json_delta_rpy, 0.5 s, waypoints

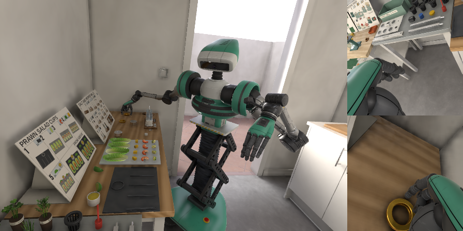R 131 -822 806, 13 12 -98, 69 -73 0, 45, tips 15 5 124, 15 88 126, 7 43 74, -10 40 66, -21 39 59. L 371 386 1064, 0 0 -100, -100 0 0, 96, tips 15 12 123, 21 -106 124, 4 -106 125, -13 -107 122, -28 -104 102. Base. Camera 1052 570 1397, -71 -62 -33, -68 73 10

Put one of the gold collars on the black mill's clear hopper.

{"right": {"position": {"x": 0.1, "y": 0.0, "z": 0.2}, "grip": 0.34, "thumb": {"thumb_x": 1.0, "thumb_y": 11.1, "thumb_z": 0.1}, "index": {"index_x": 1.0, "index_y": -9.7, "index_z": 0.1}, "middle": {"middle_x": 0.0, "middle_y": 0.0, "middle_z": -2.0}, "ring": {"ring_x": 0.0, "ring_y": 1.0, "ring_z": -2.0}, "little": {"little_x": 0.0, "little_y": 1.0, "little_z": -2.0}}, "left": {"position": {"x": 0.0, "y": 0.1, "z": -0.1}}}
